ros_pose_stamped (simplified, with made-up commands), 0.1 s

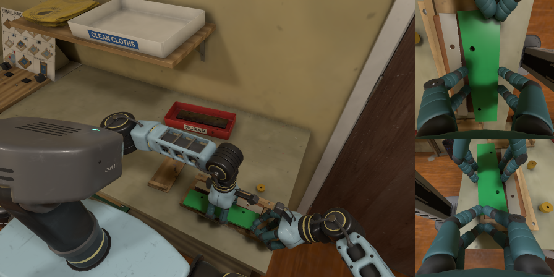R 319 -240 862, 3 72 -69, 100 -4 -1, 0, tips 18 -10 132, 19 4 129, -19 5 130, -19 -7 130. L 332 -127 866, 1 0 -100, -100 5 -1, 47, tips 19 28 130, 19 -35 131, -19 -32 131, -19 31 131. Base. Camera -8 -245 1538, 63 29 -72, 40 -91 -2
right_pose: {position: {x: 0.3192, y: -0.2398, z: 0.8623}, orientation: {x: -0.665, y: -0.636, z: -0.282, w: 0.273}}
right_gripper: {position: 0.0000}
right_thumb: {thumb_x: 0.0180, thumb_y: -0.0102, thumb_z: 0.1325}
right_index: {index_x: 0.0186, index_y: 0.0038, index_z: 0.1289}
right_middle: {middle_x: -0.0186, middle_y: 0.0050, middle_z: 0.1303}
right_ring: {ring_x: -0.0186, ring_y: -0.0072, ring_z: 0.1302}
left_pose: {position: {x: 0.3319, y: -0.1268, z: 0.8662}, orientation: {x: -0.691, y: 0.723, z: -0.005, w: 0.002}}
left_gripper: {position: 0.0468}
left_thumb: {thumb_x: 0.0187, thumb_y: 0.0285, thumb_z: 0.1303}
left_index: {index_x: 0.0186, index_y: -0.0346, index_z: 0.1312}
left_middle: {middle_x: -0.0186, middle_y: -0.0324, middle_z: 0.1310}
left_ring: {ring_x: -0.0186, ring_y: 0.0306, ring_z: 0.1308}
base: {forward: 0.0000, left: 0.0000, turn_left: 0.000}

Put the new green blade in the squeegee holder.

right_pose: {position: {x: 0.3211, y: -0.2358, z: 0.8626}, orientation: {x: -0.666, y: -0.634, z: -0.283, w: 0.272}}
right_gripper: {position: 0.0002}
right_thumb: {thumb_x: 0.0191, thumb_y: 0.0111, thumb_z: 0.1212}
right_index: {index_x: 0.0186, index_y: -0.0161, index_z: 0.1173}
right_middle: {middle_x: -0.0186, middle_y: -0.0170, middle_z: 0.1168}
right_ring: {ring_x: -0.0186, ring_y: 0.0155, ring_z: 0.1171}
left_pose: {position: {x: 0.3232, y: -0.1273, z: 0.8621}, orientation: {x: -0.685, y: 0.728, z: -0.003, w: -0.001}}
left_gripper: {position: 0.0318}
left_thumb: {thumb_x: 0.0184, thumb_y: 0.0115, thumb_z: 0.1257}
left_index: {index_x: 0.0186, index_y: -0.0029, index_z: 0.1220}
left_middle: {middle_x: -0.0186, middle_y: -0.0025, middle_z: 0.1220}
left_ring: {ring_x: -0.0186, ring_y: 0.0015, ring_z: 0.1212}
base: {forward: 0.0000, left: -0.0001, turn_left: 0.000}
